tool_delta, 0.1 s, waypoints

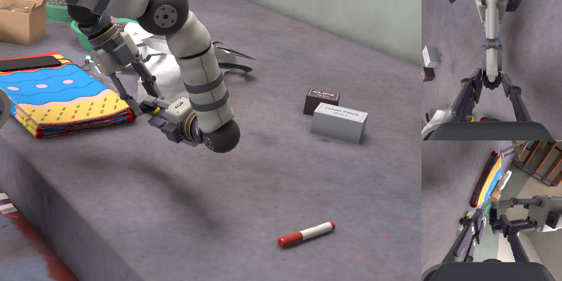R -59 548 1351, -57 17 80, -48 -86 -16, 34. L -85 538 1374, 57 82 2, -67 48 -57, 40. Camera 682, 4 41 91, 99 -10 0

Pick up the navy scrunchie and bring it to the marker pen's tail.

R500501500500500500475 L500500499500500499499
